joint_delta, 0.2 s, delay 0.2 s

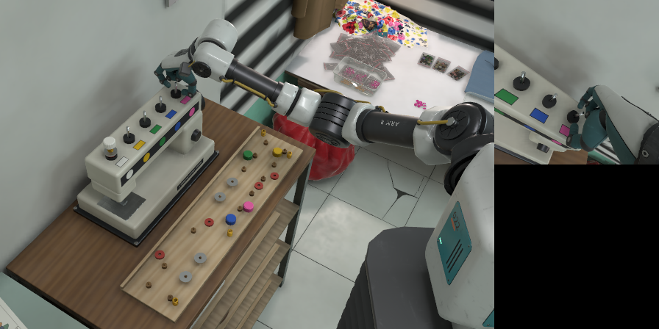R joints 38 41 65 25 -71 14, 546 -604 226, 0 0 -100, 86 -51 0, 20, tips 16 23 107, 17 71 108, 6 45 63, -10 43 56, -22 42 51. Torso joints 390. Base. Camera 439 495 1207, -5 -66 -75, -100 0 7

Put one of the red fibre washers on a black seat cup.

R377589720637439526495t500501499i500498499m500498510r500497510l501497508 B500500500
